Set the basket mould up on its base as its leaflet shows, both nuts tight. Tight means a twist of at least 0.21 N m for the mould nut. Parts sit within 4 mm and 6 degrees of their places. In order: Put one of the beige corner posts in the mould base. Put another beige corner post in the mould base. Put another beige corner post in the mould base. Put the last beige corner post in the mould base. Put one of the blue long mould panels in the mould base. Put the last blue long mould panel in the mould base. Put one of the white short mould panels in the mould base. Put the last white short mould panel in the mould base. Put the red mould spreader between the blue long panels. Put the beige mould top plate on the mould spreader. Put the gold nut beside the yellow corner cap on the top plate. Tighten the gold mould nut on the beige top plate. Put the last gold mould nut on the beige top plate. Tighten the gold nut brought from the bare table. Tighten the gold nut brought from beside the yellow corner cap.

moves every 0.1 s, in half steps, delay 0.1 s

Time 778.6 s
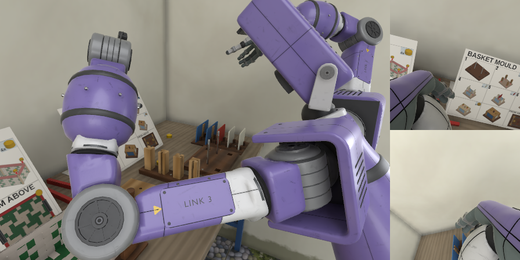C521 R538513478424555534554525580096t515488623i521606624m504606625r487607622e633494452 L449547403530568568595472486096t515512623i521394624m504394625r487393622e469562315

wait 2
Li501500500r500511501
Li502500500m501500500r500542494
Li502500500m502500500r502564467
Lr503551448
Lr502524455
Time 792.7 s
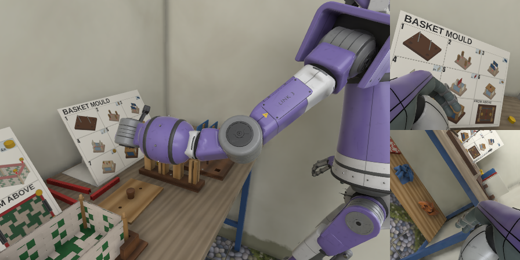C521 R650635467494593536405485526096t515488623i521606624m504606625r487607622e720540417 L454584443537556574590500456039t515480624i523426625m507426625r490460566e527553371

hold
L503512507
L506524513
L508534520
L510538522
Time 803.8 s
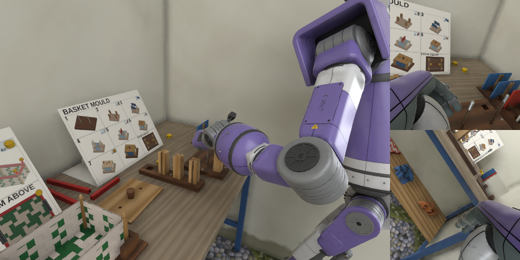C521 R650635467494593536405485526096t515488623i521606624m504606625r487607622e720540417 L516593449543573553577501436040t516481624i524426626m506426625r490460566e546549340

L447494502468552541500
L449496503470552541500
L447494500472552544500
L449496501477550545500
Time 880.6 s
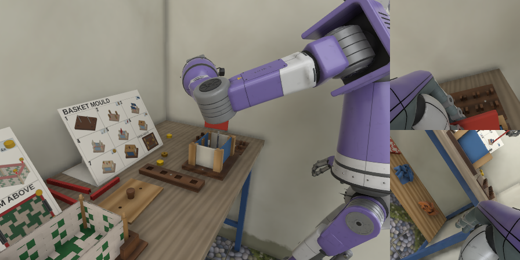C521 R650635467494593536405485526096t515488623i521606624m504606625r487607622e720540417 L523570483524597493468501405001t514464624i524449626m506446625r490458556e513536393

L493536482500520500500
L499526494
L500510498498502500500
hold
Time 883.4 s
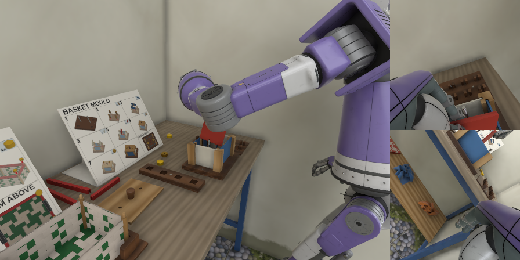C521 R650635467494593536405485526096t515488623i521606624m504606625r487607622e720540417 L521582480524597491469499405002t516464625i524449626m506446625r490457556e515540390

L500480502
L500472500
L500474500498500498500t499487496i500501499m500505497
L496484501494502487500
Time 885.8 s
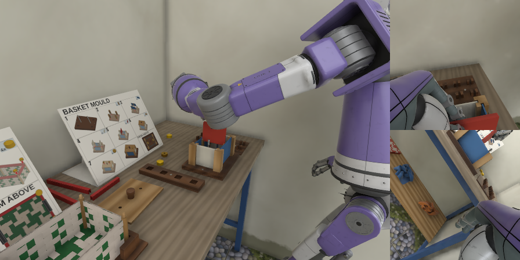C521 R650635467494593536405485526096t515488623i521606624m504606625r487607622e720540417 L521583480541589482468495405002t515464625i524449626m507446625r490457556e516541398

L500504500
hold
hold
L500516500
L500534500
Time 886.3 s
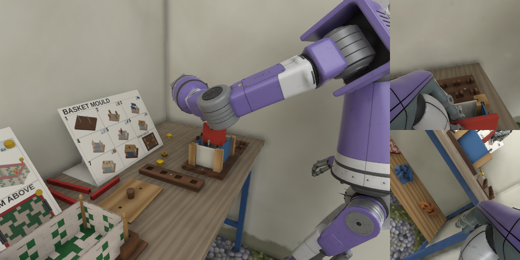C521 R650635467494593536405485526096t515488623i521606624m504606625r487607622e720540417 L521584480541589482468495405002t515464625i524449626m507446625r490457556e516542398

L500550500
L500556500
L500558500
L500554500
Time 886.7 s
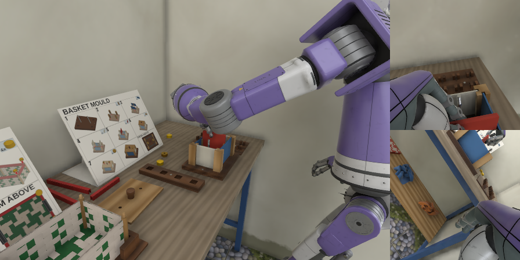C521 R650635467494593536405485526096t515488623i521606624m504606625r487607622e720540417 L521596480541589482468495405002t515464625i524449626m507446625r490457556e519546400

L500538500
L500526500
L500512500
hold
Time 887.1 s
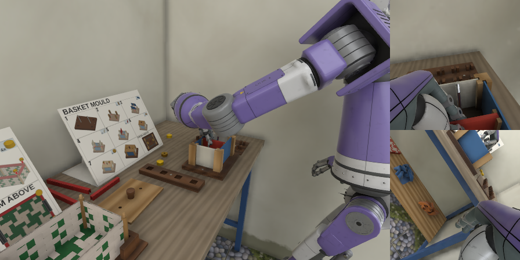C521 R650635467494593536405485526096t515488623i521606624m504606625r487607622e720540417 L521602480541589482468496405002t515464625i524449626m507446625r490457556e520548401

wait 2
Lt499494498i500501500m499503499
L500500500t499500500i500499500m500501500
Lt500501500m500499500
Lt500501500i500498501m500498500
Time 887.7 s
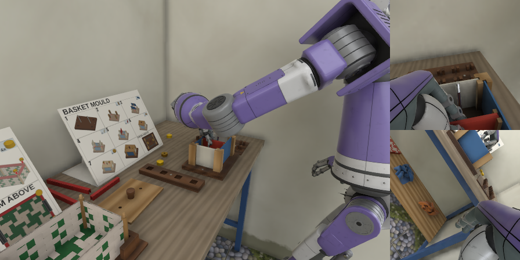C521 R650635467494593536405485526096t515488623i521606624m504606625r487607622e720540417 L521602480541590482468495405004t515466625i524449626m506446625r490457556e520548401

Lt501501500i500495502m500497500
Lt500502500i501493502m500497500
Lt500507500i499489500m500493500r500502504
Lt500505500i500490500r500502505
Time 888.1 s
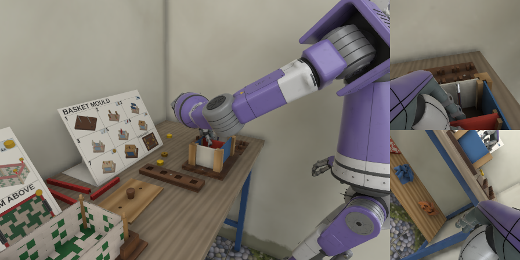C521 R650635467494593536405485526096t515488623i521606624m504606625r487607622e720540417 L521602480541590482468495405012t515469625i524442628m506441625r490457556e521548401

Lt500501499i500494498r500502509
Lr500501508
Lr500500508
Lr499500507e505508505
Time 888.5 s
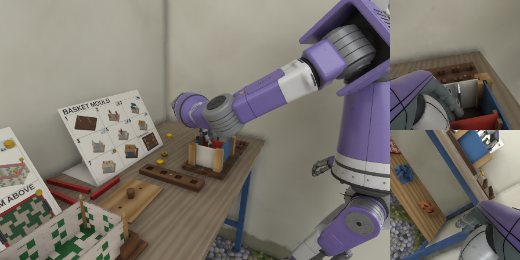C521 R650635467494593536405485526096t515488623i521606624m504606625r487607622e720540417 L521601480541590482468496405018t515470624i524437626m506437625r490460566e520548401

Le515520507
Lr500499503e522530510
Lr500500502e526532513
L502502500498502500500r500500502e528530515
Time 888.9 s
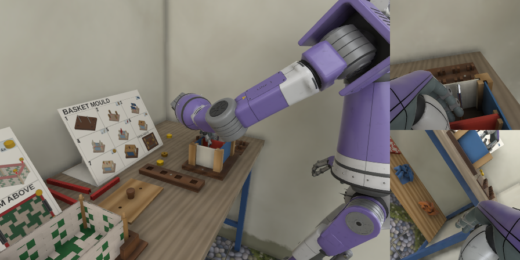C521 R650635467494593536405485526096t515488623i521606624m504606625r487607622e720540417 L521601480541590483468496405018t515470624i524436626m506437625r490460570e524553402

Le526526515
hold
L500502498r501499500
Lr501499499
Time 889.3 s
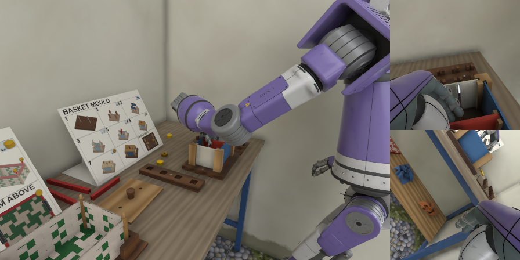C521 R650635467494593536405485526096t515488623i521606624m504606625r487607622e720540417 L521601480541590482468496405018t515470624i524436626m506437625r490460571e527556404

Lr501500497
Lr500500497
L498498500t500504500i500496500m500495500r500499497
L496484501t500510500i500490500m500490500r500499497
L489466502500498498500t500511500i500489500m500489500r500499497
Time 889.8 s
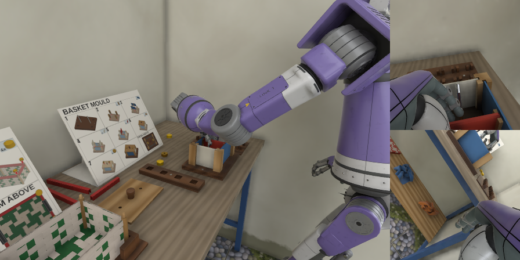C521 R650635467494593536405485526096t515488623i521606624m504606625r487607622e720540417 L521601480541589481468495406019t515470624i524436626m506436625r490459568e527556404

L482448497500490498500m500492500r500501498
L471444482501480496500r500501500
L455454457504460491500
L441468434505444487500
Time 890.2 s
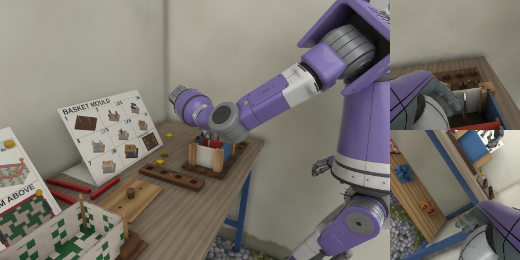C521 R650635467494593536405484526096t515488623i521606624m504606625r487607622e720540417 L516591478544589486477496403041t515481624i524425626m506425625r490460566e524554397

L432484418505434485500
L429494411505430485500
L429502411505430485500
L430502416505432485500
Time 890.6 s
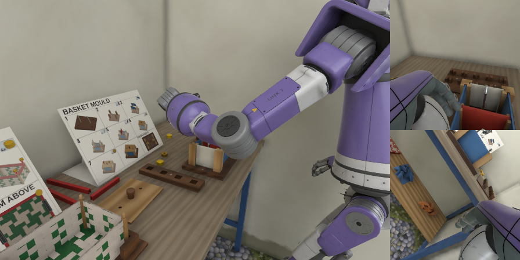C521 R650635467494593536405484526096t515488623i521606624m504606625r487607622e720540417 L503588463553584513524500403041t515481624i524425626m506425625r490460566e527554372

L431502414505432485500
L431502412506432487500e544500417
L431502412508432489500
L429506410512432492500
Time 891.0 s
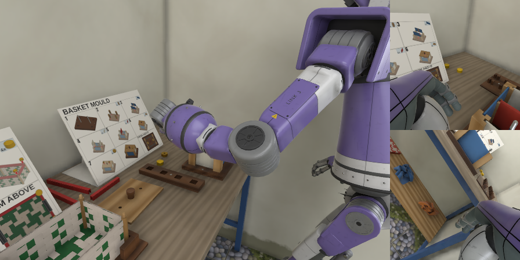C521 R650635467494593536405485526096t515488623i521606624m504606625r487607622e720540417 L488588446548577542567499426041t515481624i524425626m506425625r490460566e536554355

L429506410513432494500
L430514408515432497500
L435528413514432499500
L437548415514430499500
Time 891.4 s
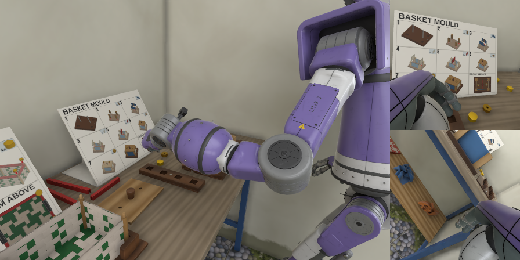C521 R650635467494593536405484526096t515488623i521606624m504606625r487607622e720540417 L473589428523570568594502465041t515481624i524425626m506425625r490460566e549557346

L443566424514432499500
L448578431514434499500
L453580438514436499500
L459574448512442500500
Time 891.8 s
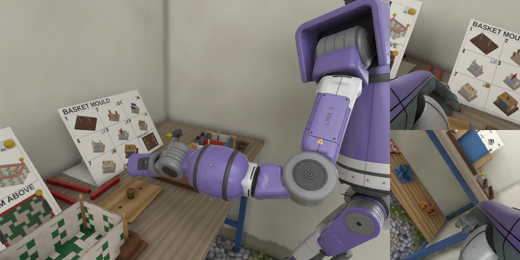C521 R650635467494593536405485526096t515488623i521606624m504606625r487607622e720540417 L460601412489562578599502513041t515481624i524425626m506425625r490460566e560567351

L470556466508456500500
L483536483504474499500
L493518497
L498508500500496500500
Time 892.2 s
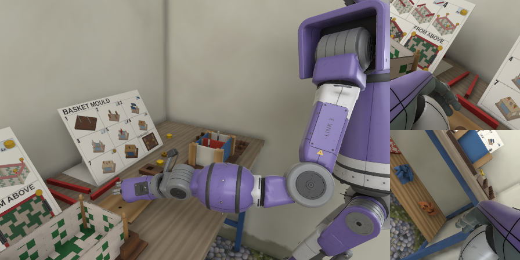C521 R650635467494593536405485526096t515488623i521606624m504606625r487607622e720540417 L454610405468557576592500538041t515481624i524425626m506425625r490460566e564573360

hold
hold
hold
hold
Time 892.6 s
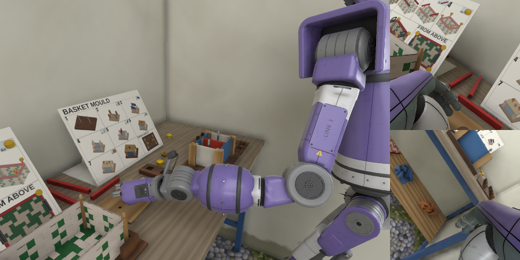C521 R650635467494593536405485526096t515488623i521606624m504606625r487607622e720540417 L453611404467557575592500540041t515481624i524425626m506425625r490460566e564574362

hold
L502500502
hold
L500500502
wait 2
L497506504
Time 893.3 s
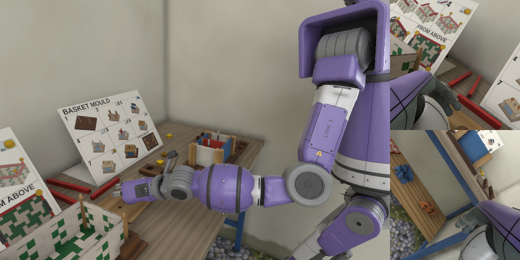C521 R650635467494593536405485526096t515488623i521606624m504606625r487607622e720540417 L453611405467557575592500540041t515481624i524425626m506425625r490460566e564574362

L496516509
L493526517
L490530521
L490530521
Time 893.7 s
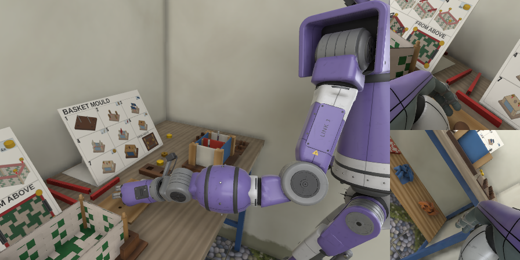C521 R650635467494593536405485526096t515488623i521606624m504606625r487607622e720540417 L452616408467557575592500540041t515481624i524425626m506425625r490460566e562574364

L493526517
L496516509
hold
hold
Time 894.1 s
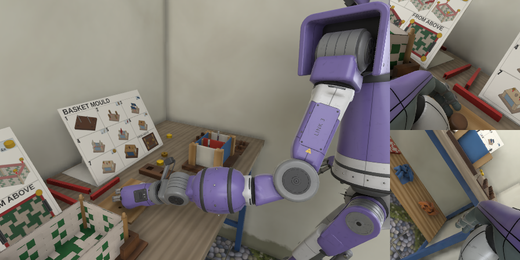C521 R650635467494593536405485526096t515488623i521606624m504606625r487607622e720540417 L451619410467557575592500540041t515481624i524425626m506425625r490460566e559574366

L500500500
hold
Lt500496500i500505500m500504500
Lt500495500i500506500m500505500
Li500506500
Lt500496500i500506500m500505500
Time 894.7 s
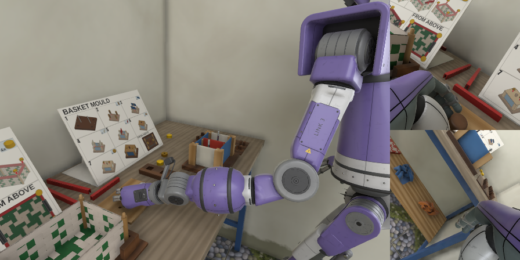C521 R650635467494593536405485526096t515488623i521606624m504606625r487607622e720540417 L451619410467557575592500540032t515477624i524430626m506429625r490460566e559574366

Li500506500m500505500
Lt500497500i500506500m500505500
Lt500497500i500506500m500505500
Lt500497500i500504500m500505500
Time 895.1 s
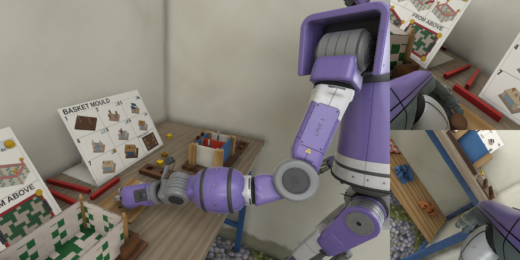C521 R650635467494593536405485526096t515488623i521606624m504606625r487607622e720540417 L451619410467557575592500540024t515475624i524436626m506434625r490460566e559574366

Lt500501500i499501499m500505500
Lm500502500
Lt501494499i499506499m500501499r500500499
Lt501486497i499509498m500503498r500500497
Lt502480495i499511497m500506497
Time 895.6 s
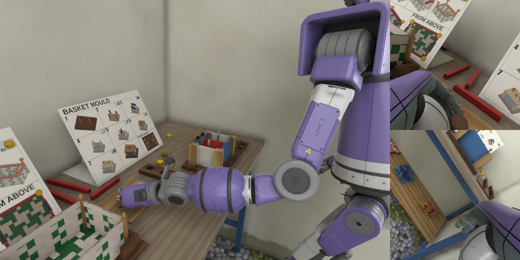C521 R650635467494593536405485526096t515488623i521606624m504606625r487607622e720540417 L451619410467557575592500540022t515475624i524438626m506437625r490460566e559574366

Lr500500497
L500496500t501482495m499507497r500500497
L500482502
L503464505r500500497
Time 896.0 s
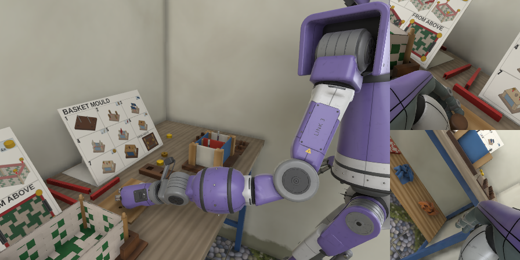C521 R650635467494593536405485526096t515488623i521606624m504606625r487607622e720540417 L451619410467557575592500540020t515473624i524438626m506438625r490460562e560575366

L512444512
L526432523500502500500t503483495r500500497
L545418541
L560412552500502500500
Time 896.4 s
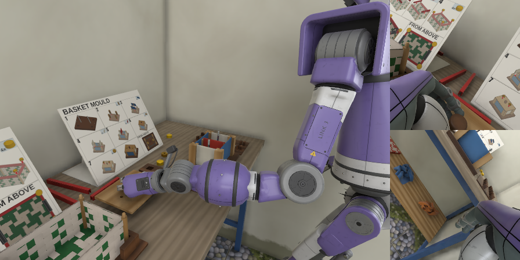C521 R650635467494593536405485526096t515488623i521606624m504606625r487607622e720540417 L454609413468557575592500540020t514473624i524439626m506438625r490460559e565577369

L566406559i498510497r499499498e546514517
L568408563500502500500e530502491
L575418569e522498482
L580434574500504500500r500498499e519498483
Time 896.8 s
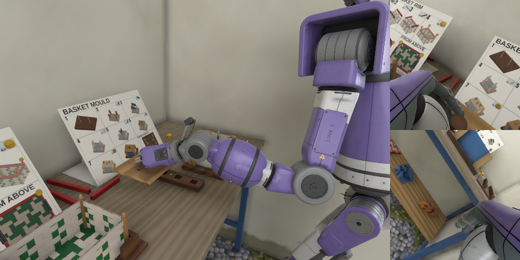C521 R650635467494593536405485526096t515488623i521606624m504606625r487607622e720540417 L468588426468558575592500539020t514473624i524439626m506438625r490459556e575580372

L587462581e518498481
L593480589502504500500e516496479
L598498587e518500489
L594500585502504500500e513500498
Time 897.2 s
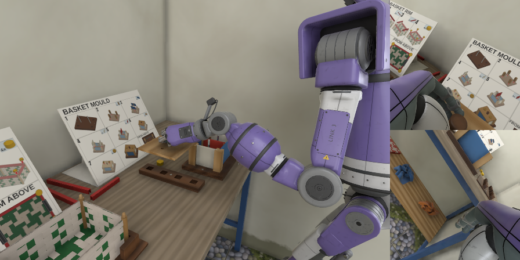C521 R650635467495593536405485526096t515488623i521606624m504606625r487607622e720540417 L484581441469558575593500538020t514473624i524438626m506438625r490457556e578580370

L597500589e508504510
L595496589500504500500e495502513
L596502587500504498500e490506522
L594500585500504500500e490506531
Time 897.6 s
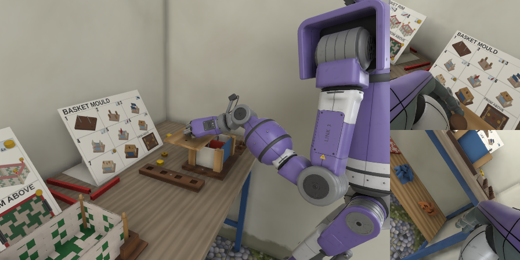C521 R650635467494593536405485526096t515488623i521606624m504606625r487607622e720540417 L506581461470558576593500536020t514473624i524439626m506438625r490457556e579581373

L590502582500504500500e489508539
L575502569500504500500e477504534
L547518543t504483495m500506498e473500515
L519524518e484498499
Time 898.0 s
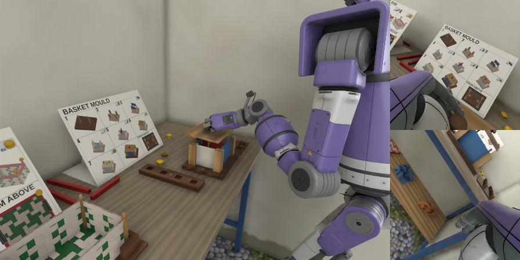C521 R650635467495593536405485526096t515488623i521606624m504606625r487607622e720540417 L523582476472557577594500534020t514473624i524439626m506438625r490457556e576582379

L506518503
hold
hold
hold
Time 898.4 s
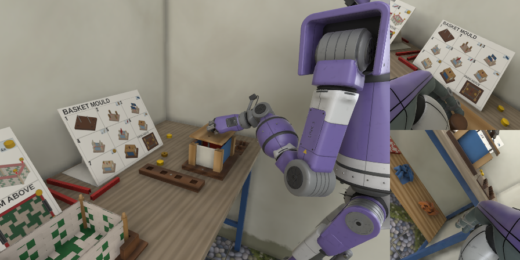C521 R650635467494593536405485526096t515488623i521606624m504606625r487607622e720540417 L524585477472558577594500534020t515473624i524438626m506438625r490457556e576581379

hold
hold
L498498498
hold
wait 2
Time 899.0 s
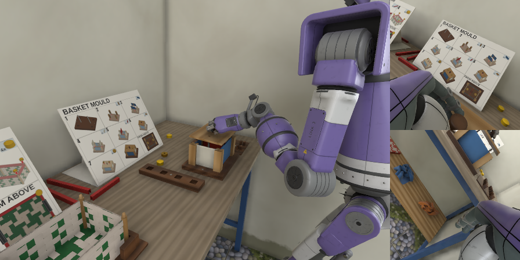C521 R650635467494593536405485526096t515488623i521606624m504606625r487607622e720540417 L524585477472558577594500534020t515473624i524438626m506438625r490457556e576581379

hold
L500500500500496498500
L500502502499494496500
L500506502
L500510500
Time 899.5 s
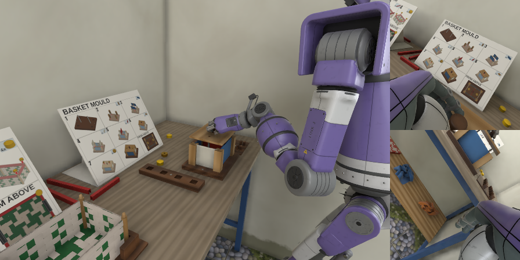C521 R650635467494593536405485526096t515488623i521606624m504606625r487607622e720540417 L524585477471558576593499536020t515473624i524438626m506438625r490457556e576582380

L500512498
L500512498
L500512500
L500510500
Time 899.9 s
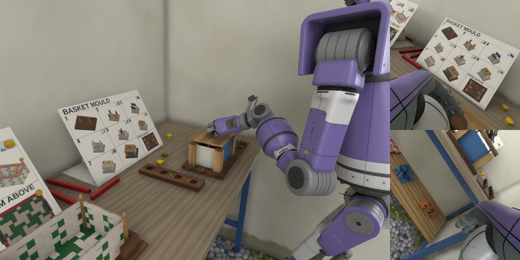C521 R650635467494593536405485526096t515488623i521606624m504606625r487607622e720540417 L524588477471559576593499536020t515473624i524438626m506438625r490457556e577582379

L500510500
L500512500
L500512500
L500510500
